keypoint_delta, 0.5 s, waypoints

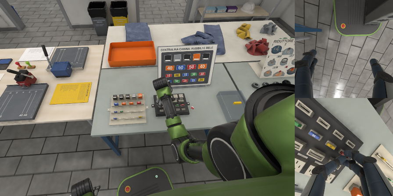R 93 806 485, -13 98 -18, -66 -22 -72, 0, tips 0 -3 143, 12 8 146, -12 0 144. L -272 936 -67, -3 100 3, 24 4 -97, 126, tips 0 75 145, 12 -74 147, -12 -74 147. Base. Head -21 56. Camera 1656, 0 83 56, 100 0 0

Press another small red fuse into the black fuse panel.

R501499500498500499498500500t500523485i500478489m500485491 L500499501500501499500501499 B500500500 E500500
